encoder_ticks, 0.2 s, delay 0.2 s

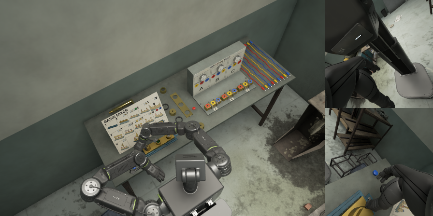R joints 68 10 -82 68 100 -64 -59, 497 79 75, -1 0 -100, -31 95 0, 56, tips 15 7 105, 20 76 105, 5 76 105, -8 34 56, -18 33 50. L joints 116 44 -118 133 136 -62 -86, 263 101 220, 1 0 -100, 89 45 1, 78, tips 12 7 104, 18 -82 106, 4 -85 105, -10 -85 102, -24 -85 87. Torso joints 789. Base. Camera -189 192 1692, 48 -22 -85, -53 -85 -8
2821,2166,1115,2820,3186,1320,1371,56,15,7,105,20,76,105,5,76,105,-8,34,56,-18,33,50,3368,2547,701,3566,3598,1344,1072,78,12,7,104,18,-82,106,4,-85,105,-10,-85,102,-24,-85,87,789,0,0,2048

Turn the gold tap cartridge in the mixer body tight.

2824,2156,1131,2762,3201,1296,1319,60,9,3,104,20,76,105,5,76,105,-8,34,56,-18,33,49,3368,2546,701,3566,3598,1344,1073,78,12,7,104,18,-85,105,4,-85,105,-10,-85,102,-23,-85,88,789,0,0,2048
